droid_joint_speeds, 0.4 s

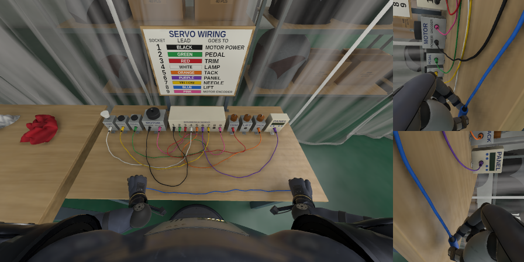R joints -19 77 -54 118 -32 -77 80, 259 -494 29, 4 -71 -70, 100 0 5, 2, tips 15 33 124, 16 57 126, 7 43 73, -10 40 64, -21 39 58. L joints -4 51 -69 124 -42 -95 57, 278 302 28, 13 69 -71, -99 13 -6, 2, tips 14 -34 125, 16 -57 126, 6 -44 72, -10 -40 64, -21 -39 58. Torso joints 797. Base. Head 0 54. Camera 123 0 699, 58 0 -81, 0 -100 0

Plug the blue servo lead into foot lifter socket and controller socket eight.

[0.17, 0.25, 0.07, 0.34, 0.10, 0.24, -0.61, 1.00, -0.003, -0.012, 0.004, -0.005, 0.015, 0.005, 0.000, 0.000, -0.006, 0.000, 0.002, -0.006, -0.001, 0.003, -0.005, 0.32, -0.12, -0.12, 0.28, 0.07, 0.06, -0.59, 1.00, -0.002, 0.016, 0.006, -0.004, -0.019, 0.008, 0.000, 0.000, -0.007, 0.000, 0.000, -0.007, 0.000, -0.003, -0.005, -0.001, 0.000, 0.000, 0.000, 0.00, 0.00]
